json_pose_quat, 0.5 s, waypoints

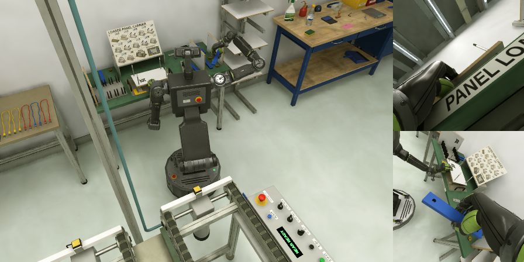R 343 -276 1166, 1 1 -100, 43 90 1, 25, tips 15 26 124, 21 66 125, 4 66 125, -13 65 122, -27 63 109. L 474 247 912, 97 14 18, 15 23 -96, 5, tips 16 -39 124, 20 -60 126, 4 -58 126, -12 -56 121, -26 -57 108. Base. Camera -1589 242 2442, 67 -12 -73, -19 -98 -1
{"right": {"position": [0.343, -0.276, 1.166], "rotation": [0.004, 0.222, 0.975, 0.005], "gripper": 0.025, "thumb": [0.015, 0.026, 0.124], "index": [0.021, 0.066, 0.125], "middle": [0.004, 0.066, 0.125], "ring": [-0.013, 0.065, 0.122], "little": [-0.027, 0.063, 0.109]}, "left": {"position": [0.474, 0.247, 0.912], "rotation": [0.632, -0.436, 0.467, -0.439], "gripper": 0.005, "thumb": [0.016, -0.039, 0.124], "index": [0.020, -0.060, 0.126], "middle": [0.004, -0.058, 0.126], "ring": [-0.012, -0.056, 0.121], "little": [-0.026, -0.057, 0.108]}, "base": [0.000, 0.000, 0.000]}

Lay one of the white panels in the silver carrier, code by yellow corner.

{"right": {"position": [0.341, -0.276, 1.166], "gripper": 0.010, "thumb": [0.016, 0.050, 0.116], "index": [0.021, 0.054, 0.121], "middle": [0.005, 0.060, 0.123], "ring": [-0.013, 0.060, 0.120]}, "left": {"position": [0.472, 0.246, 0.898], "rotation": [0.562, -0.500, 0.524, -0.399], "gripper": 0.019, "thumb": [0.016, -0.029, 0.123], "index": [0.021, -0.067, 0.125], "middle": [0.004, -0.063, 0.125], "ring": [-0.012, -0.064, 0.121], "little": [-0.026, -0.064, 0.108]}}
